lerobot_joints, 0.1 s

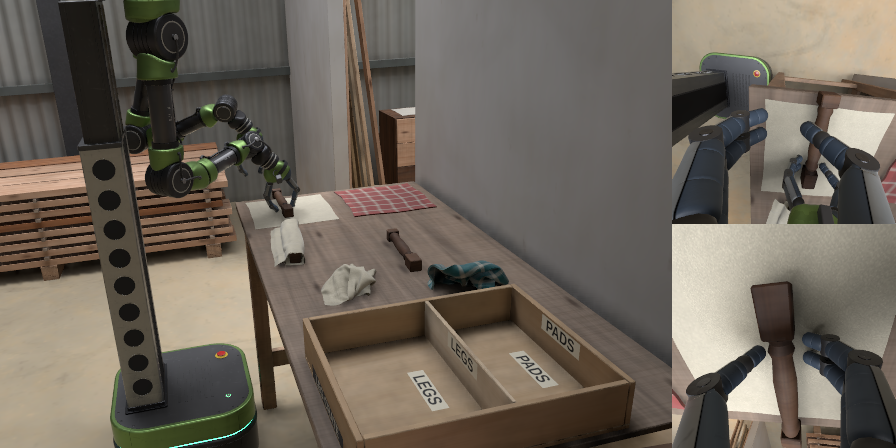R joints -42 -10 109 -33 -65 -133, 413 -5 25, 12 0 -99, -99 0 -12, 40, tips 0 -29 146, 12 28 146, -12 28 147. L joints -24 -26 138 -16 -76 -157, 336 141 115, 0 0 -100, 100 1 0, 36, tips 0 27 145, 12 -26 147, -12 -26 147. Torso joints 704. Base. Camera 104 -1969 685, 23 91 -35, 97 -26 -4
{"right_j1.pos": -42.3, "right_j2.pos": -9.7, "right_j3.pos": 109.0, "right_j4.pos": -32.8, "right_j5.pos": -64.8, "right_j6.pos": -132.7, "right_grip.pos": 32, "right_thumb_x.pos": 0.0, "right_thumb_y.pos": -29.0, "right_thumb_z.pos": 145.6, "right_index_x.pos": 11.5, "right_index_y.pos": 28.2, "right_index_z.pos": 146.4, "right_middle_x.pos": -11.5, "right_middle_y.pos": 28.3, "right_middle_z.pos": 146.9, "left_j1.pos": -23.8, "left_j2.pos": -25.9, "left_j3.pos": 138.4, "left_j4.pos": -16.0, "left_j5.pos": -75.6, "left_j6.pos": -157.1, "left_grip.pos": 28, "left_thumb_x.pos": 0.0, "left_thumb_y.pos": 26.8, "left_thumb_z.pos": 145.4, "left_index_x.pos": 11.5, "left_index_y.pos": -25.8, "left_index_z.pos": 146.6, "left_middle_x.pos": -11.5, "left_middle_y.pos": -26.0, "left_middle_z.pos": 146.6, "t1.pos": 704.4, "forward.pos": 0.0, "left.pos": 0.0, "turn_left.pos": 0.0}

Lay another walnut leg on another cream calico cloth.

{"right_j1.pos": -42.4, "right_j2.pos": -9.6, "right_j3.pos": 111.3, "right_j4.pos": -32.2, "right_j5.pos": -66.9, "right_j6.pos": -134.1, "right_grip.pos": 29, "right_thumb_x.pos": 0.0, "right_thumb_y.pos": -27.8, "right_thumb_z.pos": 145.0, "right_index_x.pos": 11.5, "right_index_y.pos": 26.7, "right_index_z.pos": 146.4, "right_middle_x.pos": -11.5, "right_middle_y.pos": 26.7, "right_middle_z.pos": 145.8, "left_j1.pos": -25.4, "left_j2.pos": -25.9, "left_j3.pos": 137.5, "left_j4.pos": -17.0, "left_j5.pos": -75.1, "left_j6.pos": -155.4, "left_grip.pos": 28, "left_thumb_x.pos": 0.0, "left_thumb_y.pos": 26.9, "left_thumb_z.pos": 145.4, "left_index_x.pos": 11.5, "left_index_y.pos": -25.9, "left_index_z.pos": 146.5, "left_middle_x.pos": -11.5, "left_middle_y.pos": -26.1, "left_middle_z.pos": 146.5, "t1.pos": 704.4, "forward.pos": -0.1, "left.pos": -0.1, "turn_left.pos": 0.0}
